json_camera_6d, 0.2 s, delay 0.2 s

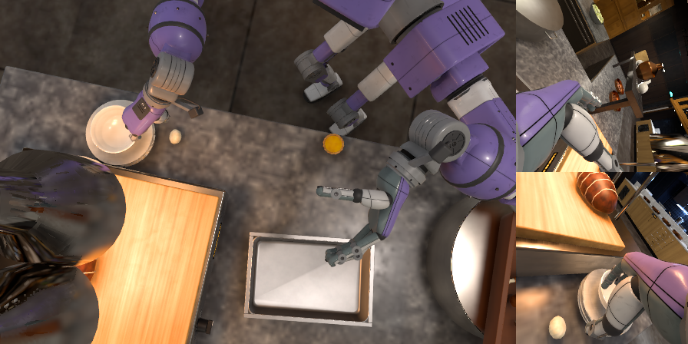R -251 -104 1067, -3 8 100, -83 56 -7, 39, tips 15 10 125, 15 84 126, 6 44 74, -10 40 66. L 113 85 716, -98 20 -3, -19 -95 -26, 96, tips 15 12 123, 21 -106 124, 4 -106 125, -13 -107 122. Camera 1157, -1 -14 -99
{"right": {"position": [-0.251, -0.104, 1.067], "rotation": [0.562, 0.826, -0.051, -0.827, 0.558, -0.072], "gripper": 0.039, "thumb": [0.015, 0.010, 0.125], "index": [0.015, 0.084, 0.126], "middle": [0.006, 0.044, 0.074], "ring": [-0.010, 0.040, 0.066]}, "left": {"position": [0.113, 0.085, 0.716], "rotation": [0.082, 0.249, -0.965, -0.188, -0.947, -0.261], "gripper": 0.096, "thumb": [0.015, 0.012, 0.123], "index": [0.021, -0.106, 0.124], "middle": [0.004, -0.106, 0.125], "ring": [-0.013, -0.107, 0.122]}}

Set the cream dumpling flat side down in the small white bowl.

{"right": {"position": [-0.234, -0.103, 1.076], "rotation": [0.716, 0.679, 0.164, -0.673, 0.733, -0.099], "gripper": 0.040, "thumb": [0.015, 0.009, 0.125], "index": [0.015, 0.085, 0.126], "middle": [0.006, 0.044, 0.074], "ring": [-0.010, 0.040, 0.066]}, "left": {"position": [0.113, 0.085, 0.716], "rotation": [0.082, 0.249, -0.965, -0.188, -0.947, -0.261], "gripper": 0.096, "thumb": [0.015, 0.012, 0.123], "index": [0.021, -0.106, 0.124], "middle": [0.004, -0.106, 0.125], "ring": [-0.013, -0.107, 0.122]}}
